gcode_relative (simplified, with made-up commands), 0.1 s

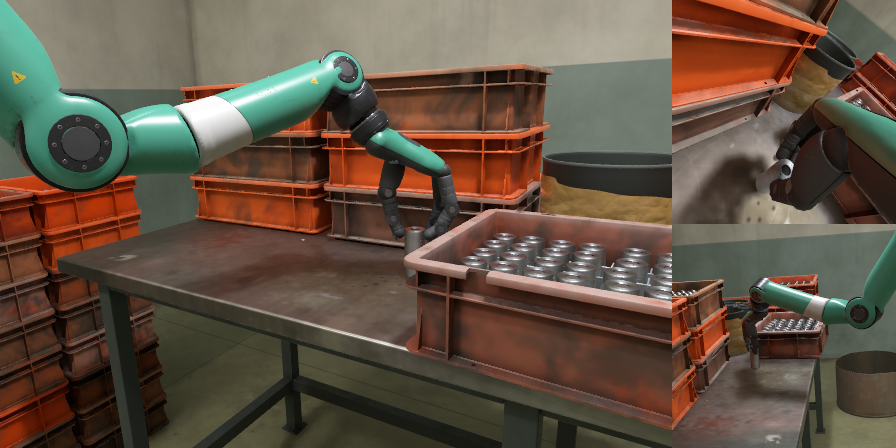R 734 228 87, 0 0 -100, 95 -31 0, 29, tips 21 30 153, 30 79 155, 6 79 154. Camera 447 -495 289, 20 95 -24, 98 -22 -4

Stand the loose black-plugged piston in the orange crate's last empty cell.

G91 G1 X0.0 Y0.0 Z0.0 A0.0 B0.0 C0.0 S12.4
M100 (thumb) -0.5 2.0 -0.5
M100 (middle) -0.1 -2.4 0.5
